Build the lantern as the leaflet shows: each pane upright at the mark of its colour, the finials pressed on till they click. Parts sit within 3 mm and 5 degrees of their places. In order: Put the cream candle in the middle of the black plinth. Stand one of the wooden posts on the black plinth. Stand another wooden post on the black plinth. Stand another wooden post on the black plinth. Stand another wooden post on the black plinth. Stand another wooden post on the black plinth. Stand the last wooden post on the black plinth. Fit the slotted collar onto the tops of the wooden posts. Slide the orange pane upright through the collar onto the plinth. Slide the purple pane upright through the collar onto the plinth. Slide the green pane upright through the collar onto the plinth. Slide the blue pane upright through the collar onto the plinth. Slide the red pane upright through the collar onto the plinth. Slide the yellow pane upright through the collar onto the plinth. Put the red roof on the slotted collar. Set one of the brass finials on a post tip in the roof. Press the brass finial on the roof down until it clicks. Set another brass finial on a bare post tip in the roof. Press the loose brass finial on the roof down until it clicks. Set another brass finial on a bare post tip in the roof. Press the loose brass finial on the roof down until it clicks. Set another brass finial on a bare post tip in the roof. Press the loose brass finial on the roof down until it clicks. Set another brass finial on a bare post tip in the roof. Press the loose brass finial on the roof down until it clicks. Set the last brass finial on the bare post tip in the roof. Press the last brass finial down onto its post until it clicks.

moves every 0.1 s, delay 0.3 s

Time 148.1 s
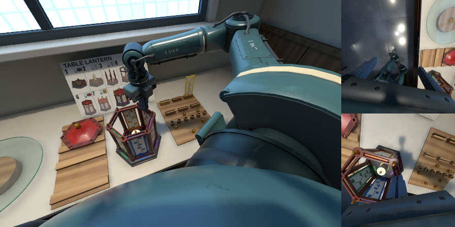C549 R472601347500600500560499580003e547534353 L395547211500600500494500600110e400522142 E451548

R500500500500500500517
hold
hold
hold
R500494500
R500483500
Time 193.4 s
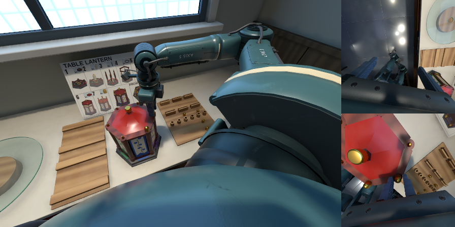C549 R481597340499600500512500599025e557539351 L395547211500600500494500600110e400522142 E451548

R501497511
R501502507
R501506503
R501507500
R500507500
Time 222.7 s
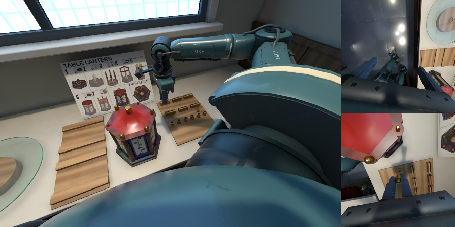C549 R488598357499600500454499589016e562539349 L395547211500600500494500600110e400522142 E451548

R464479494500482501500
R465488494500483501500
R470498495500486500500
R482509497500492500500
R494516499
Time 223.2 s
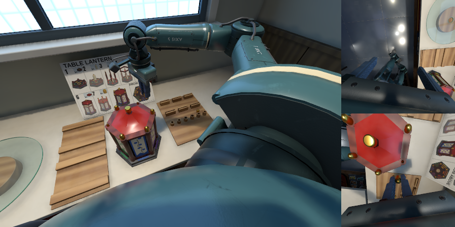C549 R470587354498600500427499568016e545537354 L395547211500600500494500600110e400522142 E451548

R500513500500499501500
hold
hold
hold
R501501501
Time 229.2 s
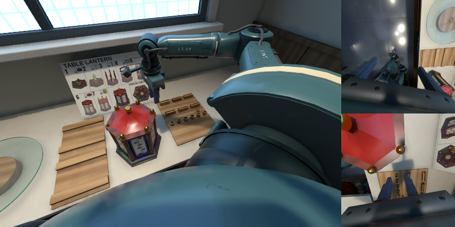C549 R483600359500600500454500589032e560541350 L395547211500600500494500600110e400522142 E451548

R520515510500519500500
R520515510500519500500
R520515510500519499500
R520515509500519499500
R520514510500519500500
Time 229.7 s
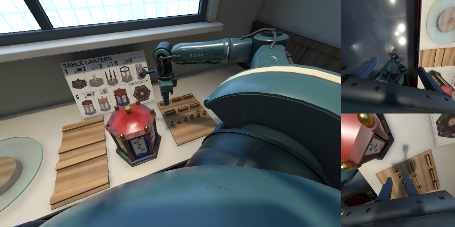C549 R494607364499600499487500599032e568542346 L395547211500600500494500600110e400522142 E451548

R520514510501518500500
R520514509501518500500
R520515509500519500500
R520515510500519500500
R520515510500519500500
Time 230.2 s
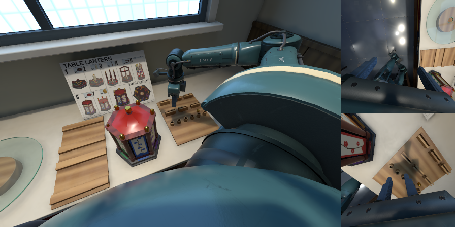C549 R504615370500600500521500598032e574542343 L395547211500600500494500600110e400522142 E451548

R521515510500519500500
R521515510500519500500
R521515510500518500500
R522515511501518500500
R523516511501519500500
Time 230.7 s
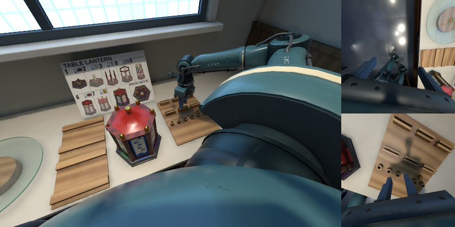C549 R515624375499600499554501584032e578542340 L395547211500600500494500600110e400522142 E451548

R523517511500519500500
R524517511500519500500
R524517512501518500500
R522515511501515500500
R517512509500511500500
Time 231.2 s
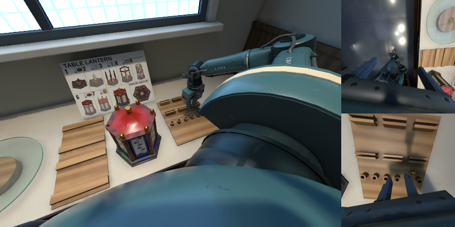C549 R527632381499600499579501561032e579542339 L395547211500600500494500600110e400522142 E451548

R510507504500506500500
hold
R500500500
R499500500500500500500
R500501500
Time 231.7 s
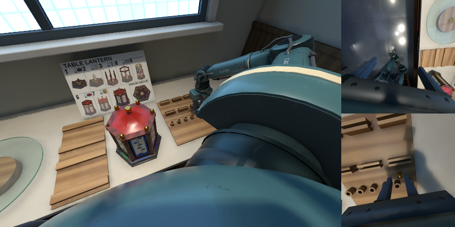C549 R535639385498600500590502543032e580542339 L395547211500600500494500600110e400522142 E451548

R501508499
R503515499500501500500
R502517499
R501514500
R500508500
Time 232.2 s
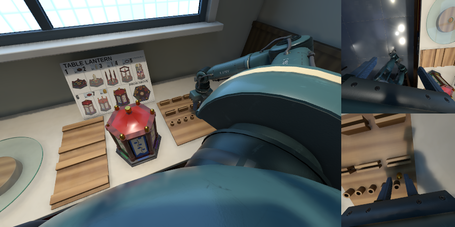C549 R535642385498600500591502542032e579543340 L395547211500600500494500600110e400522142 E451548

hold
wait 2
R500499500500500500468
hold
R500500500
hold
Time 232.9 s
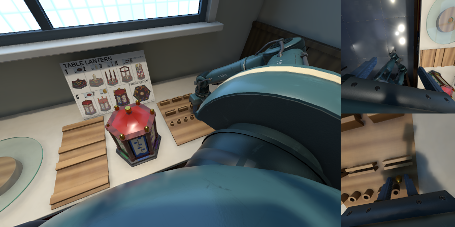C549 R536646385498600500591502542032e577545341 L395547211500600500494500600110e400522142 E451548

hold
hold
R500494500
R500483500
R495471497500497500500
R485464491500493500500
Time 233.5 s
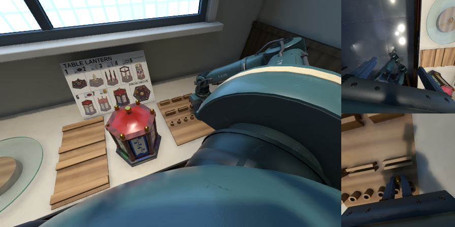C549 R536645385498600500591502542016e578544340 L395547211500600500494500600110e400522142 E451548

R474462485500490500500
R466464479499488500500
R461466476499486500500
R459467475499484500500
R458468474499484500500
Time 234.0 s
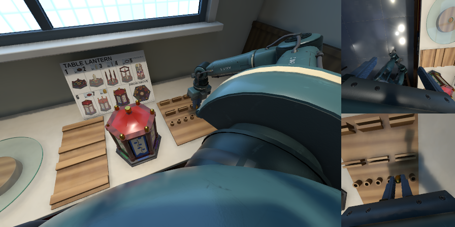C549 R528629380499600500586501552016e582540337 L395547211500600500494500600110e400522142 E451548

R458468474500484500500
R458468474500483500500
R459468475499482500500e479499514 Le500501500
R459468475499482501500
R458467475500483501500
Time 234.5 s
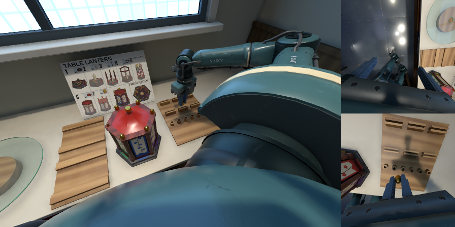C549 R507611366499600500567500574016e577541341 L395547211500600500494500600110e400522142 E451548

R458469473500483500500
R458469474500482500500
R458469474499482500500
R457470474499482500500
R456472473500483501500e453489510
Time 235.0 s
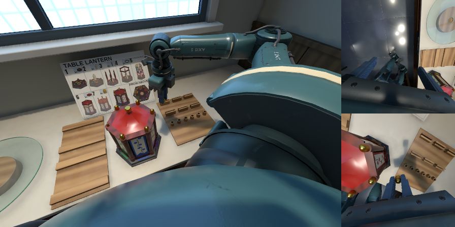C549 R486594352499600501539500592016e560540350 L395547211500600500494500600110e400522142 E451548

R455474473500483501500e452485507
R455477472500483500500e449489504
R454481471500484500500e447491500
R454493471500485501500
R457508473500486501500
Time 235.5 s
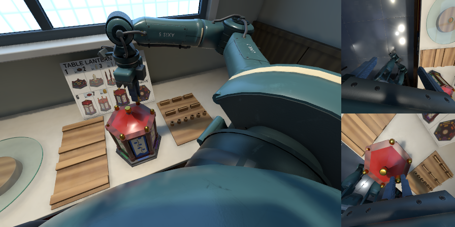C549 R464578338499600500508500600016e534534354 L395547211500600500494500600110e400522142 E451548

R466522478500487501500
R480532487500489501500
R492535495500493500500
R499530499500497500500
R500519500
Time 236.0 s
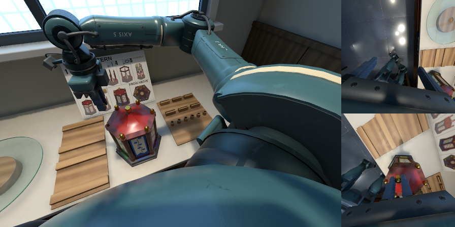C549 R443581324499600500482500598016e513536352 L395547211500600500494500600110e400522143 E451548

R500509500
hold
hold
hold
R501500501
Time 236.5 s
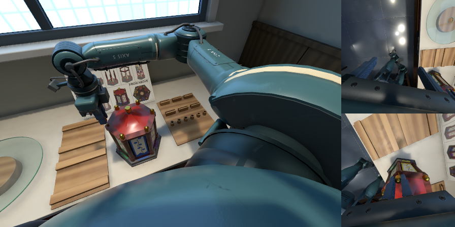C549 R442592323499600500477500597016e513540352 L395547211500600500494500600110e400522142 E451548

R501502502
R501504502
R500505501
R500505500
R500506500
R500506500
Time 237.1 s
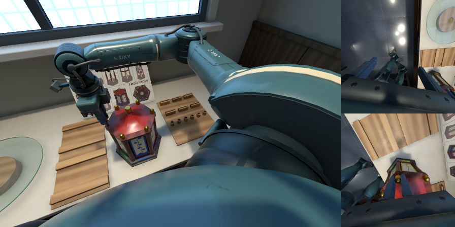C549 R442593324499600500477500597016e513541352 L395547211500600500494500600110e400522142 E451548

R500505500
R500505500
R500506500
R500506500
R500506500
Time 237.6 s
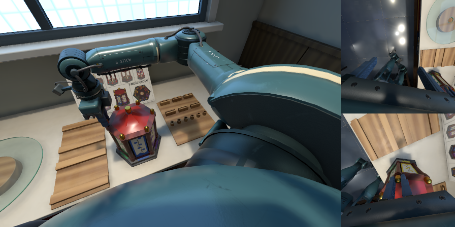C549 R442596324499600500477500597016e513542352 L395547211500600500494500600110e400522142 E451548

R500504500
hold
R500500500
hold
hold
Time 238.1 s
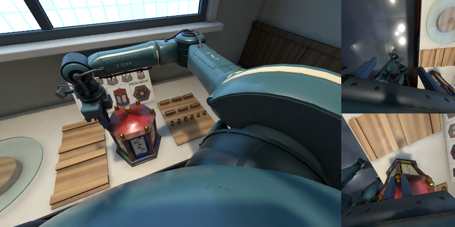C549 R442598324499600500477500597016e513543352 L395547211500600500494500600110e400522142 E451548

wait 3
R500500500500500500510
R500500500500500500509
hold
hold
R500499500
R500494500
R500488501
R499487504
R499489507
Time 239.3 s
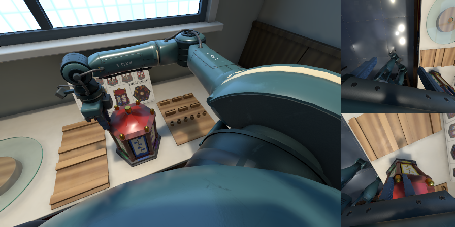C549 R442598324499600500477500597025e513543352 L395547211500600500494500600110e400522142 E451548

R498494509
R498498510
R499503507
R499506503
R500507500
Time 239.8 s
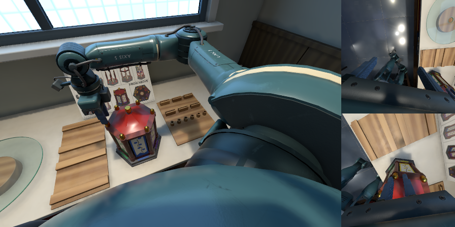C549 R441593327499600500477500597025e514541352 L395547211500600500494500600110e400522142 E451548

R500507499
R501509500
R501510500
R501511501
hold
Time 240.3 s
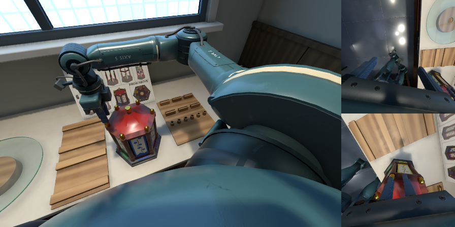C549 R441594328498600500477500597025e514542352 L395547211500600500494500600110e399522143 E451548

hold
hold
R502498500501500499520
R504486501
R512473504
R524468507
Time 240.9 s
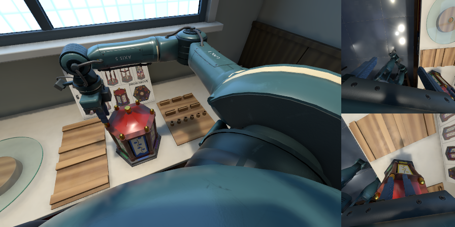C549 R440594328498600499477500597025e514542352 L395547211500600500494500600110e399522143 E451548

R538473510
R547481514
R552488516
R553491516
R553493515
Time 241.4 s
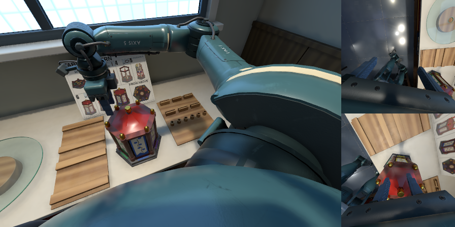C549 R453582332499600501477499597045e529537354 L395547211500600500494500600110e400522143 E451548

R553495515
R554496516
R554495516
R550495515
R545496513
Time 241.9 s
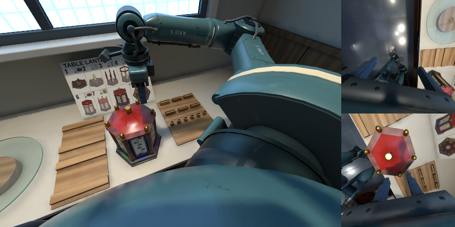C549 R481578340498600501477499597045e559537350 L395547211500600500494500600110e400522142 E451548

R539496511
R531497509
R517498505
R506500502
hold
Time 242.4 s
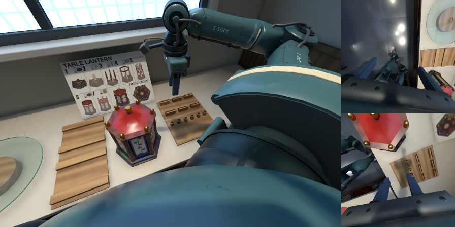C549 R505576348499600500477499597045e580538339 L395547211500600500494500600110e400522142 E451548

hold
hold
hold
hold
hold
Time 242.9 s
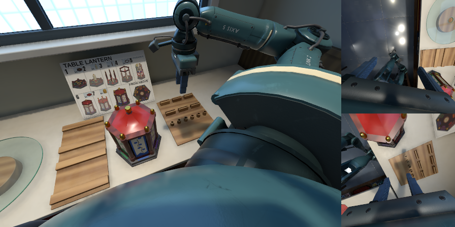C549 R508576349499600500477499597045e581538338 L395547211500600500494500600110e400522142 E451548

hold
hold
hold
hold
hold
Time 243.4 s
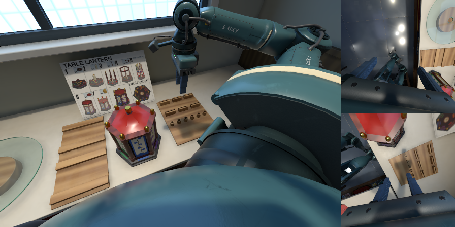C549 R508576349499600500477499597045e581538338 L395547211500600500494500600110e400522142 E451548

done
